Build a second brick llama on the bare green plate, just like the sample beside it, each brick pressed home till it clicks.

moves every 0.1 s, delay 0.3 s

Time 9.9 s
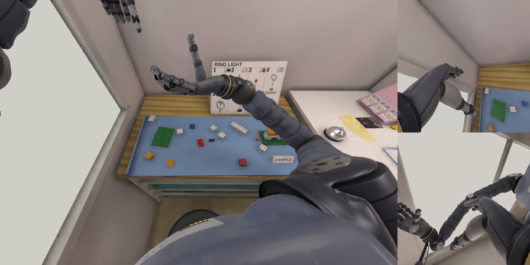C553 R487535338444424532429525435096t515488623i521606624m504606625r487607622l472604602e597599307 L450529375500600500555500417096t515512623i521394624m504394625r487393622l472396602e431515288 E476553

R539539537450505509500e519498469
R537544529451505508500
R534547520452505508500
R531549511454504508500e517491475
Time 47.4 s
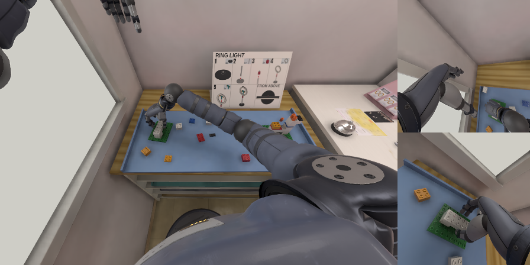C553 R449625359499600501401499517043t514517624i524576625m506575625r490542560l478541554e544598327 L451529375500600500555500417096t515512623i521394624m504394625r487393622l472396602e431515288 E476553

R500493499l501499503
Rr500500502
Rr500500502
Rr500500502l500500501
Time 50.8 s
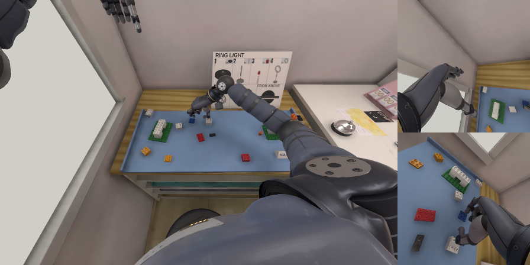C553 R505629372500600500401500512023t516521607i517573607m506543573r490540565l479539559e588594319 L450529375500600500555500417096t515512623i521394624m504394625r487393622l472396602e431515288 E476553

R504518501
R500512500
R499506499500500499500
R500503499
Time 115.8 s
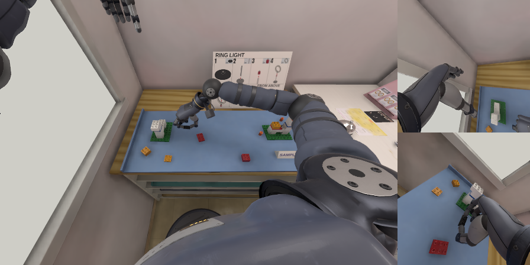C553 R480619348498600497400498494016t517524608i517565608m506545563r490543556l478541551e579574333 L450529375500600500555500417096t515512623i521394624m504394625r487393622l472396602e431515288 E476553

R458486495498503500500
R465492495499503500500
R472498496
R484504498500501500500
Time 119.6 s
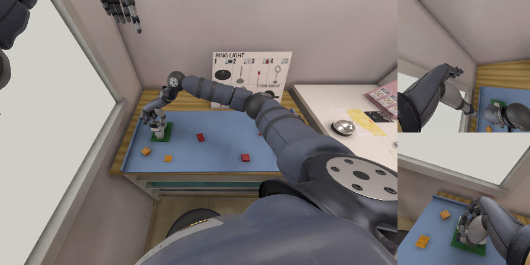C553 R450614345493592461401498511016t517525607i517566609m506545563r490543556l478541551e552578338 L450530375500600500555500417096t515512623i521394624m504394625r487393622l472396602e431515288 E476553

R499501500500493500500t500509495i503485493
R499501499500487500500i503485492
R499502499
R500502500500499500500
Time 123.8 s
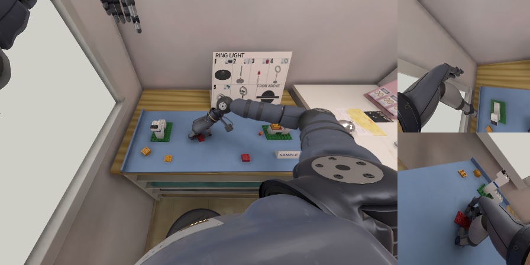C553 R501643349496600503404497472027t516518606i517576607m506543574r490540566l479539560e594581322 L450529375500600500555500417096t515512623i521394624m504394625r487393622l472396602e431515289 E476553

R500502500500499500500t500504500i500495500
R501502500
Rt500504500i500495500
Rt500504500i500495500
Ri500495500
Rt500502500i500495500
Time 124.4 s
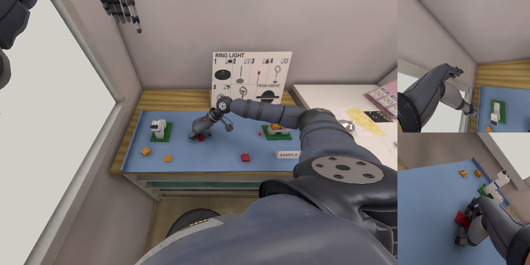C553 R502643349496600503404497472023t517519606i517572607m506543574r490540566l479539560e595581322 L450529375500600500555500417096t515512623i521394624m504394625r487393622l472396602e431515288 E476553

Rt500498500i501495500
Ri501495500
Ri500498500
Rt500505500i500498499m500500499r500500499l500500499
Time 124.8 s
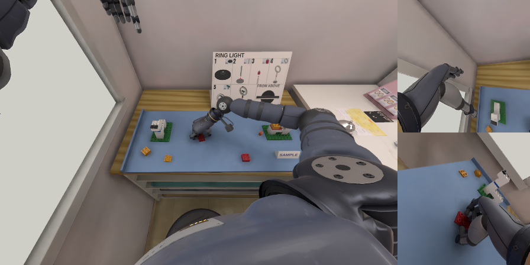C553 R502643349496600503404497472019t517521606i517567607m506543574r490540566l479539560e595581322 L450529375500600500555500417096t515512623i521394624m504394625r487393622l472396602e431515288 E476553

Rt501510498i501495497m500500497r500500497l500500498
R501502500t501513498i502491496l501500497
Rt501510497m500500497r500500497
Rt501510497i502488495m500500497r500500497l501501497
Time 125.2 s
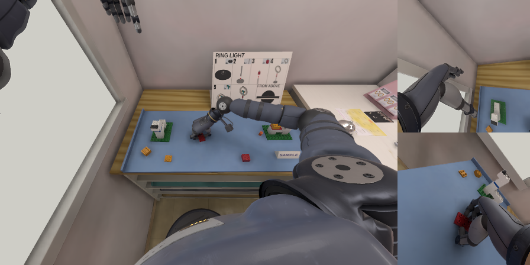C553 R502643349496600503404497472017t516521606i518564607m506543574r490540566l479539559e595581322 L450529375500600500555500417096t515512623i521394624m504394625r487393622l472396602e431515288 E476553

R499502499m500500497r500500497
R499500499m500500497r500500497l500500498
R498497499m500500497r500500497l500500498
R495489500
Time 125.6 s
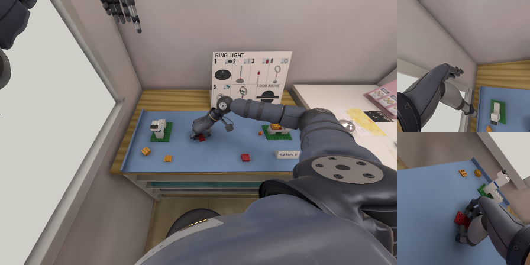C553 R502643349496600503404497472016t517524607i518566608m506544570r490540562l479539556e595581322 L450529375500600500555500417096t515512623i521394624m504394625r487393622l472396602e431515288 E476553

R490481502499501500500m500500497r500501498l500501498
R480473505499504499500
R470470508498506499500
R462467512498507499500t499510495m500501498r499501499l500501499
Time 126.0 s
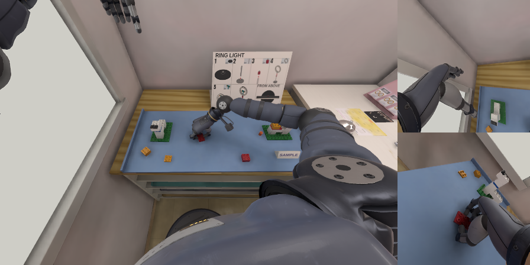C553 R501640349496600503404497472015t518524607i518566608m506544566r491540559l479540553e594580323 L450529375500600500555500417096t515512623i521394624m504394625r487393622l472396602e431515288 E476553

R457468513498507499500
R455468513498507499500e461491521
R455469513498508500500r500501499l500501499e459489520
R454471514498509500500e458489517
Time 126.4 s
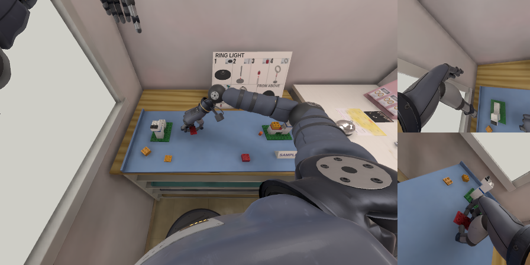C553 R488627353498600500402498480016t518524607i518566608m506544564r490541557l479541552e582579330 L450529375500600500555500417096t515512623i521394624m504394625r487393622l472396602e431515288 E476553

R453473514497509500500e455489514
R451480515497508500500
R453491514498508500500
R466512510499506499500
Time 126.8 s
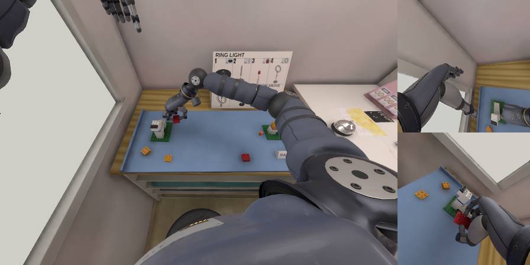C553 R468614359499600496400498492016t517524607i518566608m506545563r490542556l478542551e563574338 L450529375500600500555500417096t515512623i521394624m504394625r487393622l472396602e431515288 E476553

R481530506500504500500
R493537503
R499532501
R501522500
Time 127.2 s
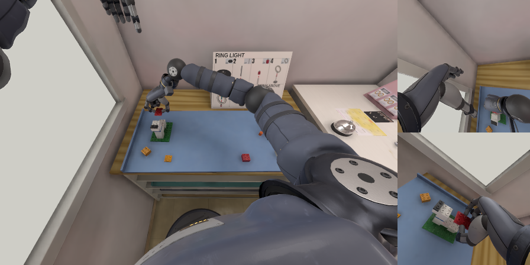C553 R451614364499600493400499502016t517524607i518566608m506545563r490542556l478542551e548575339 L451529375500600500555500417096t515512623i521394624m504394625r487393622l472396602e432515288 E476553

R501514499500500500500
R500507499
R500504499
hold
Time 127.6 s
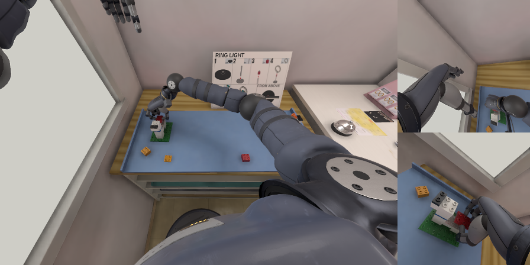C553 R450625365498600493400499503016t517524607i518566608m506545563r490542556l478542551e547579337 L450529375500600500555500417096t515512623i521394624m504394625r487393622l472396602e431515288 E476553

R500500500
R500500500
hold
hold
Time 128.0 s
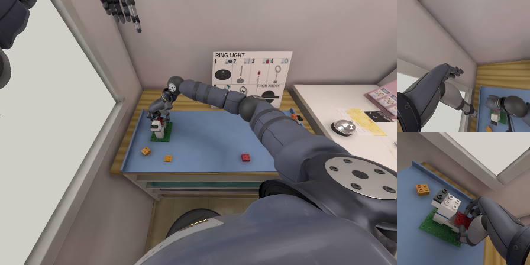C553 R450628364498600493400499503016t517524607i518566608m506545563r490542556l478542551e547580337 L450529375500600500555500417096t515512623i521394624m504394625r487393622l472396602e431515288 E476553

R501501501503501500500
R502503501505501500500
R502506501
R501508500
R500506500
R499504500
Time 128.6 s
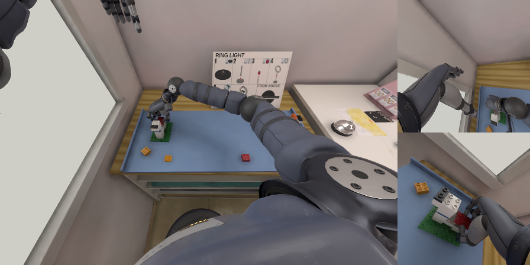C553 R451629365498600497400499504016t517524607i518566608m506545563r490542556l478542551e548581337 L450529375500600500555500417096t515512623i521394624m504394625r487393622l472396602e431515288 E476553

hold
R500501500
hold
hold
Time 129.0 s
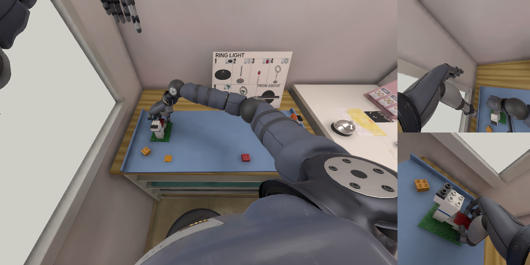C553 R451631365498600497400498504016t517524607i518566608m506545563r490542556l478542551e548582337 L450529375500600500555500417096t515512623i521394624m504394625r487393622l472396602e431515288 E476553

R500505500t501515492i503482491r500501500e501498501
R500509499t501520490i504478488
R501512499t501521489i504477487
R501513499500500499500t501522489i504476486
R501514500i505476487
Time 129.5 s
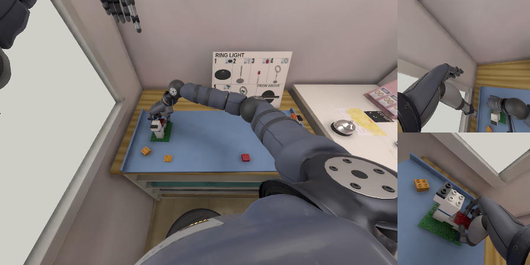C553 R450631365498600498400498504016t517525607i519566608m506545563r490543556l478542551e548581337 L450529375500600500555500417096t515512623i521394624m504394625r487393622l472396602e431515288 E476553

hold
hold
R500508500500500499500t502517493i504481491
R500503500500500500500t500506498i501493497
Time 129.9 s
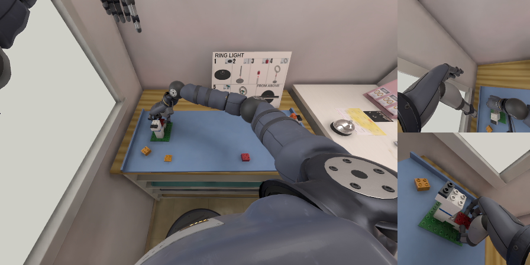C553 R450631366498600499400498504016t516525607i517567608m506545563r490543556l478542551e548581338 L450529375500600501555501417096t515512623i521394624m504394625r487393622l472396602e431515289 E476553

R499502499t499499500i499500500
Rt499497500i498502500
Rt499496501i499504500
R500500500t499495501i499505500
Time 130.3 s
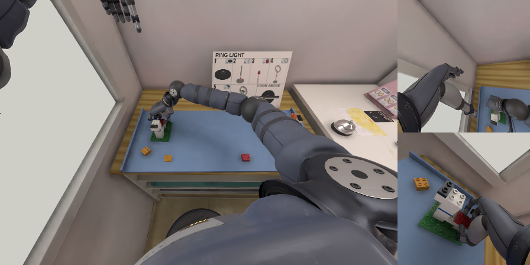C553 R451631365498600499400498504016t517525607i518567608m506545563r490543556l478542551e549581337 L450529375500600500555500417096t515512623i521394624m504394625r487393622l472396602e431515288 E476553

R500491500t498493500i498508499m500499505r500499502l501498502
R500479500t500497499m500498507r500498507l500499503
R500465500m500499509r500498506l501498506
R499457498500501500500i500501500m500500506r500499503l500499505
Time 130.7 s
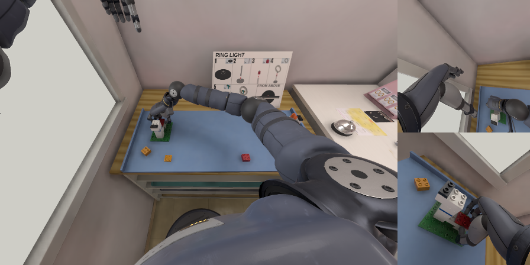C553 R451631365498600498400498504025t516519607i517573608m506544564r490543557l478542551e549581337 L451529375500600500555500417096t515512623i521394624m504394625r487393622l472396602e432515288 E476553

R496455489500505500500m500501504r500500502l500499502
R492460478500510499500r500500502l500500502
R489474468500515499500
R487488463500518499500m500500501r500500502e496491502
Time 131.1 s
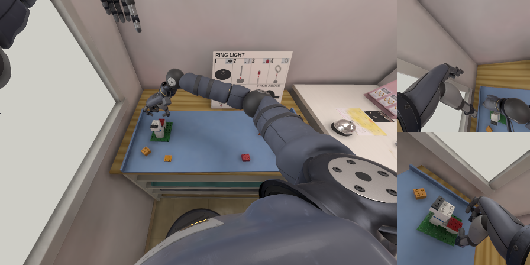C553 R450614363497600499400497507027t516518606i516576608m506543573r490541562l478539557e550574339 L451529375500600500555500417096t515512623i521394624m504394625r487393622l472396602e431515288 E476553

R486500460500520499500r500500502l500500501
R485506460500520499500l500500501
R485513460500519500500
R485518462500519500500
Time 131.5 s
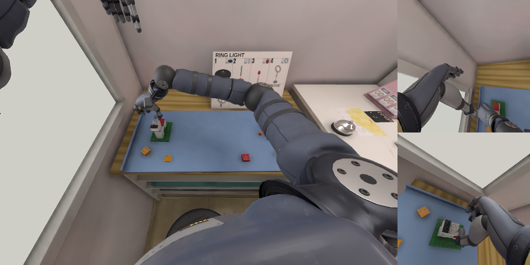C553 R445607349499600500405499531027t516518606i516576608m506544574r490541565l478540558e548570340 L450529375500600500555500417096t515512623i521394624m504394625r487393622l472396602e431515288 E476553

R487529465500518499500
R489539471500515499500
R494543482500509500500
R498543493e498520491
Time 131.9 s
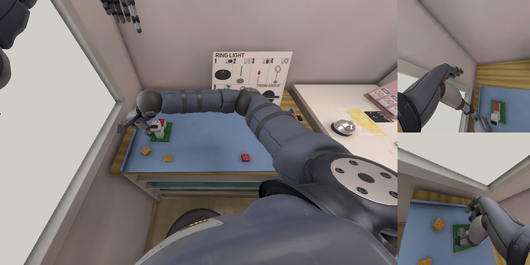C553 R439616332500600500417499556027t516518606i516576608m506544574r490541566l478540559e538577338 L450529375500600500555500417096t515512623i521394624m504394625r487393622l472396602e431515288 E476553

R500539499e502515494
R500532501
R500522500
R500514500
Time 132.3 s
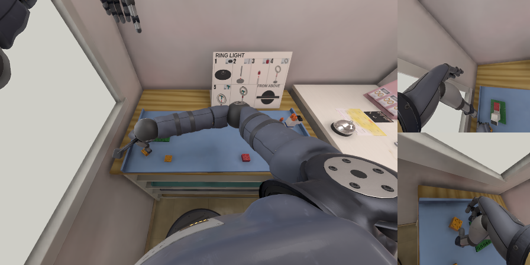C553 R437633328500600501422500563027t516518606i516576608m506544574r490541566l478540559e535586333 L450529375500600500555500417096t515512623i521394624m504394625r487393622l472396602e431515288 E476553

R500508499
hold
hold
hold
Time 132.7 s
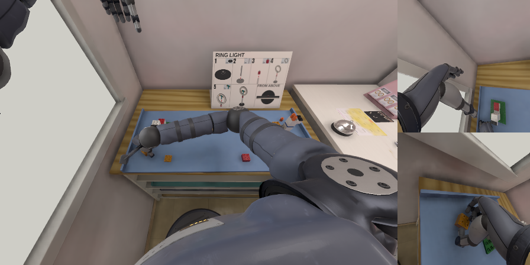C553 R437640328500600501422499562027t516518606i516576608m506544574r490541566l478540559e536589332 L451529375500600500555500417096t515512623i521394624m504394625r487393622l472396602e432515288 E476553

hold
R501499500t501505500i501495500
R502499500499499500500
R502499500i501495500
R501499500i500495500
Rt500501500i500495500
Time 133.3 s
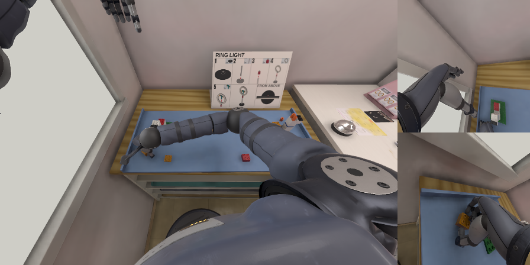C553 R437640328500600500422500562024t516520606i517574608m506544574r490541566l478540559e536589332 L450529375500600500555500417096t515512623i521394624m504394625r487393622l472396602e431515288 E476553

Rt499498500i500495500
Rt499496500i500495500
Rt500502499i500498499
Rt501507498i501496497m500500497r500500498l501500498
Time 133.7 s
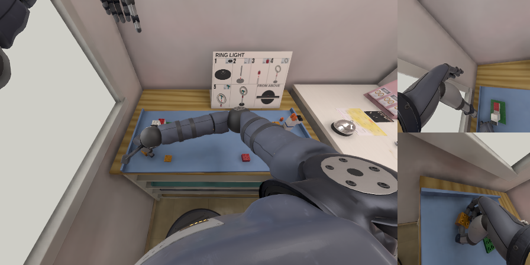C553 R438640328500600500421500562018t517523607i517568608m506544574r490541566l478540559e536589332 L450529375500600500555500417096t515512623i521394624m504394625r487393622l472396602e431515288 E476553

R500499500t501511497i501493496r500500497
R500491499m500500497l501500497
R500480499t500509498i502490496m500500497r500500497
R500467500m500500497r500500497l500500498
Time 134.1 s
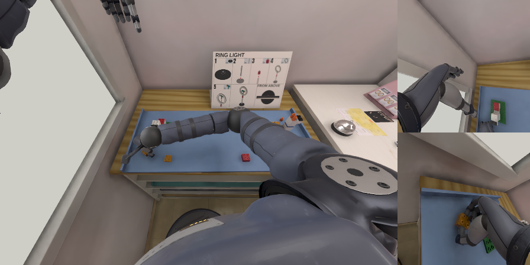C553 R438640328500600500421500562016t517523606i517566607m506544573r490541565l479540558e536589332 L450529375500600500555500417096t515512623i521394624m504394625r487393622l472396602e431515288 E476553

R500458501m500500497l500500498e496478509
R500451501m500500497r500500497l500500498
R501449505500498499500
R505455516500492499500m500500497r500501497l500501498
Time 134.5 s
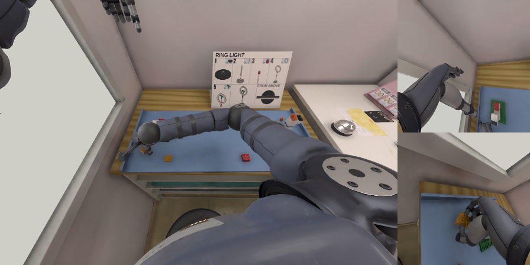C553 R438630328500600500421500562015t517525607i518567608m506544569r490540561l479540555e536583335 L450529375500600500555500417096t515512623i521394624m504394625r487393622l472396602e431515288 E476553

R510465529500486500500
R513478537500483500500m500500497r499501498l500501498
R514489540500482500500
R514497540500481500500
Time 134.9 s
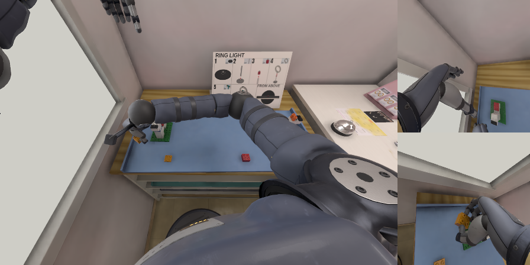C553 R439610332500600500417500555015t517525607i518567608m506544566r491541558l479540553e539573339 L450529375500600500555500417096t515512623i521394624m504394625r487393622l472396602e432515288 E476553

R513502540500481500500m500501499r500501499l500501499
R513507540500481500500
R513513539500482500500
R511522533500485500500
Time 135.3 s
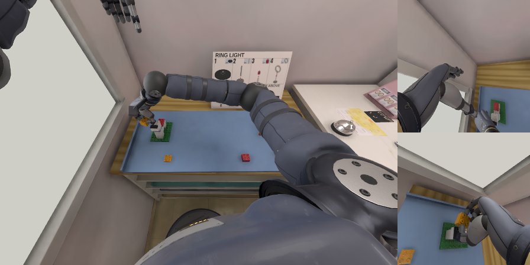C553 R445606349501600500405501531015t517525607i518567608m506544563r490541557l478541552e548570340 L450529375500600500555500417096t515512623i521394624m504394625r487393622l472396602e431515288 E476553

R509529525500488500500
R505530514501493500500
R502527505501497500500e499510497
R500520500e500506498
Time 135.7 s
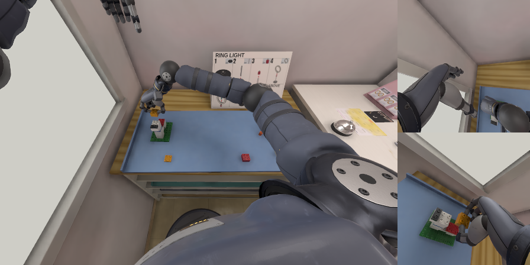C553 R450613364501600499400501508016t517525607i518567608m506545563r490542556l478542551e548573339 L450529375500600500555500417096t515512623i521394624m504394625r487393622l472396602e431515288 E476553

R500513500
R500507500
R500503500
hold
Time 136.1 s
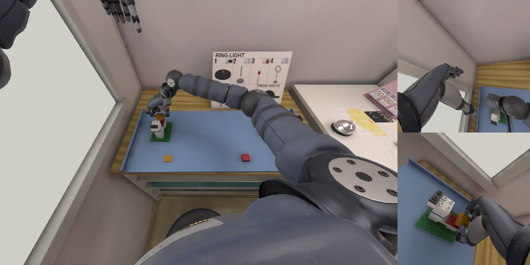C553 R451623367501600500400501503016t517525607i518567608m506545563r490542556l478542551e548577338 L450529375500600500555500417096t515512623i521394624m504394625r487393622l472396602e431515288 E476553

hold
hold
hold
hold
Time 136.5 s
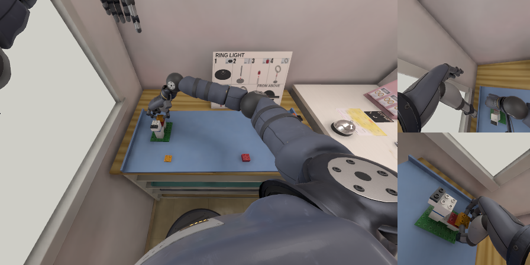C553 R451625367501600500400501503016t517525607i518567608m506545563r490542556l478542551e548577338 L450529375500600500555500417096t515512623i521394624m504394625r487393622l472396602e431515288 E476553

R500501500
R500502499
R500504499
R500505499
R500504500
R500502500
R500501500
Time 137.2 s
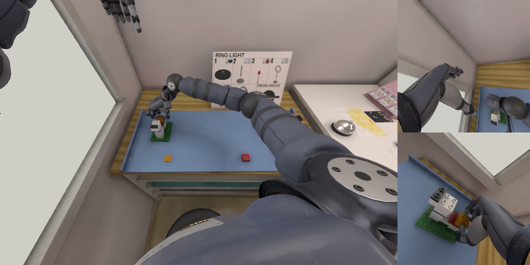C553 R451626367501600500400501503016t517525607i518567608m506545563r490542556l478542551e548578338 L450529375500600500555500417096t515512623i521394624m504394625r487393622l472396602e431515288 E476553

hold
hold
R500504500t500513494i502484493m500500501r500501500
R500507500t501519491i504480489
R500509500i504479489
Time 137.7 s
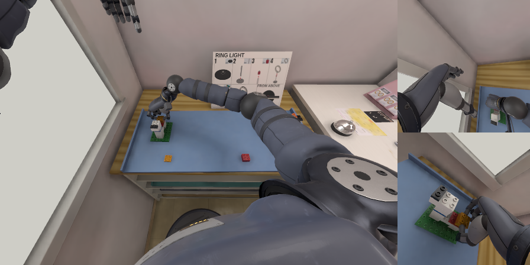C553 R451627367501600500400501503016t517525607i518567608m506545563r490542556l478542551e548578338 L450529375500600500555500417096t515512623i521394624m504394625r487393622l472396602e431515288 E476553

R500510500t501521491i504478489
Rm500500499
Rt501520491i503478488
hold
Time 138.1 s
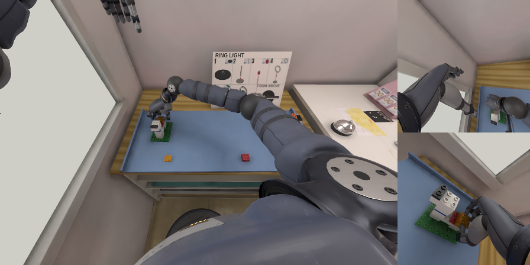C553 R450628367500600500400500504016t517525606i518567608m506545564r490543556l478542551e547579338 L450529375500600500555500417096t515512623i521394624m504394625r487393622l472396602e431515289 E476553

hold
R500505500t501516494i501483492
R499503501500500500500t500505498i500494498
R499502501t500499500i500501500
Rt499497500i499502500
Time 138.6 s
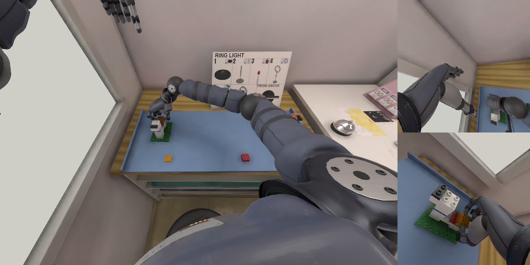C553 R451628367500600500400500504016t517525606i520567608m506545563r490543556l478542551e547579338 L450529375500600500555500417096t515512623i521394624m504394625r487393622l472396602e431515289 E476553

Rt499496501i500503500
R500500500t499495501i500504500
R500491500t498493500i498508500m500499505r500499502l500498504
R503481500t499497500i497506500m500498507r500498506l500499503
